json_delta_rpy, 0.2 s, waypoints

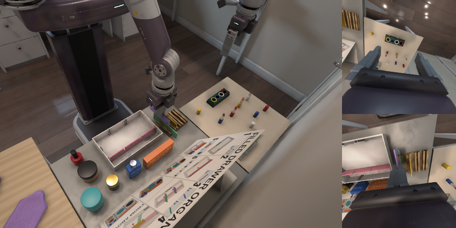R 473 11 85, 0 1 -100, -3 100 1, 2. L 485 340 247, 0 0 -100, -13 99 0, 94. Base. Camera 776 -300 645, -39 48 -79, 67 74 12

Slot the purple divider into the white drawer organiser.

{"right": {"position": {"x": -15.9, "y": -58.6, "z": -0.9}, "rotation": {"roll": -0.7, "pitch": 0.3, "yaw": -1.0}, "grip": 0.00}, "left": {"position": {"x": 0.0, "y": 0.2, "z": 0.0}}, "base": {"forward": -0.1, "left": 0.0, "turn_left": 0.0}}
